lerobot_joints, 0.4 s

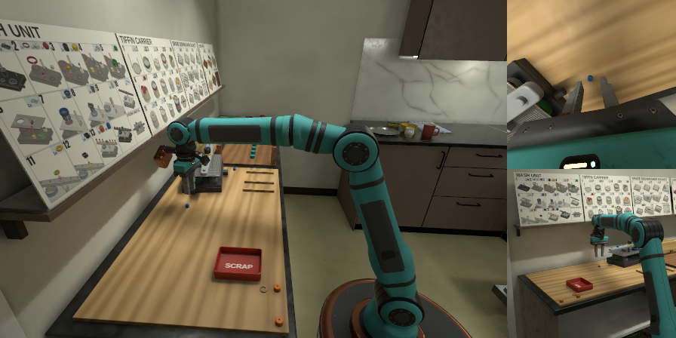R joints 15 19 76 0 85 -1, 822 -199 105, -1 0 -100, 23 97 0, 31. Camera 574 647 579, 1 -91 -42, -100 -2 2
{"j1.pos": 14.6, "j2.pos": 18.9, "j3.pos": 76.3, "j4.pos": -0.2, "j5.pos": 85.2, "j6.pos": -1.2, "grip.pos": 28}

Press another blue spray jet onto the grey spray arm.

{"j1.pos": 15.1, "j2.pos": 21.3, "j3.pos": 77.6, "j4.pos": 0.2, "j5.pos": 80.7, "j6.pos": -14.7, "grip.pos": 28}
